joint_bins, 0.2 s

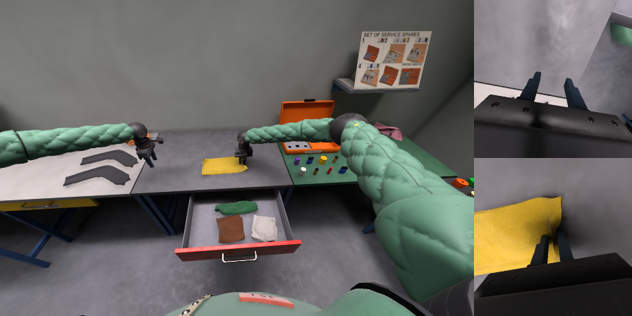R joints 80 25 -112 74 89 -60 48, 878 -106 813, 0 4 -100, 5 -100 -4, 19. L joints 88 55 -110 91 88 -67 -54, 812 415 932, 0 0 -100, -100 2 0, 47. Torso joints 816. Base. Head -5 44. Camera 147 -3 1579, 71 -6 -70, -9 -100 0

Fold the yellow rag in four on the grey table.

128 128 128 128 128 128 128 35 128 128 128 128 128 128 128 109 128 128 128 128 128 128
